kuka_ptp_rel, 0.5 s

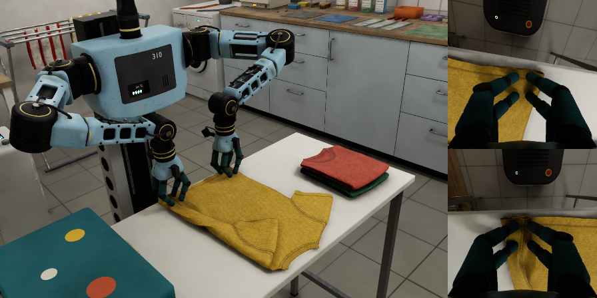R joints 89 41 -111 127 76 -71 -2, 335 -101 19, 0 4 -100, 0 100 4, 11, tips 19 -13 131, 19 14 131, -19 16 131, -19 -15 130. L joints 91 41 -113 127 76 -72 8, 335 109 17, 0 0 -100, -17 99 0, 9, tips 19 13 131, 19 -13 131, -19 -13 131, -19 13 131. Torso joints 660. Base. Camera 1207 -603 688, -69 55 -47, 65 76 -6

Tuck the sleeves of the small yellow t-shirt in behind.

R: PTP_REL {A1 0.03, A2 0.54, A3 -0.08, A4 0.17, A5 -0.05, A6 0.02, A7 -0.37}
R: GRIP(0.0)
R: SET_thumb({thumb_x -0.1, thumb_y 7.5, thumb_z 0.0})
R: SET_index({index_x 0.0, index_y -7.5, index_z 0.1})
R: SET_middle({middle_x 0.0, middle_y -5.5, middle_z 0.0})
R: SET_ring({ring_x 0.0, ring_y 7.3, ring_z 0.3})
L: PTP_REL {A1 -0.08, A2 -0.11, A3 -0.03, A4 -0.11, A5 -0.06, A6 0.05, A7 0.03}
L: GRIP(10.3)
